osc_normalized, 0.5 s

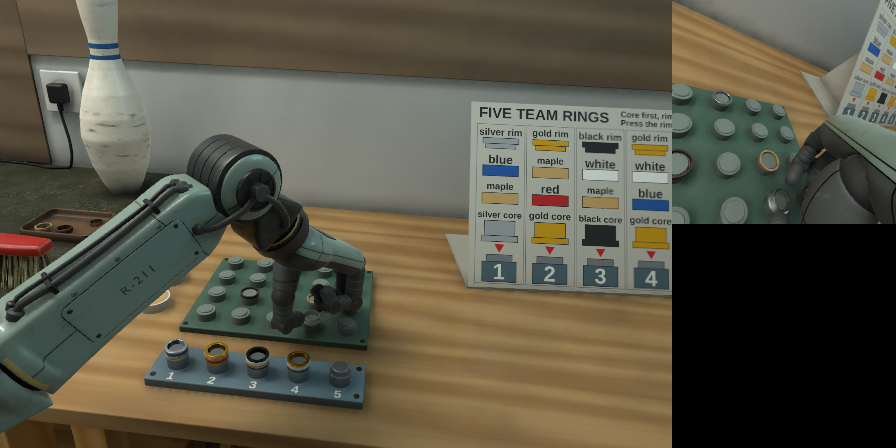R 423 -411 24, -1 0 -100, 64 -77 0, 19, tips 22 30 129, 23 83 130, 8 53 89, -13 48 80. Camera -110 -392 414, 90 -7 -42, -6 -100 4

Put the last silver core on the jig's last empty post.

[0.006, -0.001, 0.011, 0.000, 0.000, 0.000, 0.80, 0.002, 0.037, 0.001, 0.007, -0.037, 0.000, 0.000, 0.000, 0.000, 0.000, 0.000, 0.000]
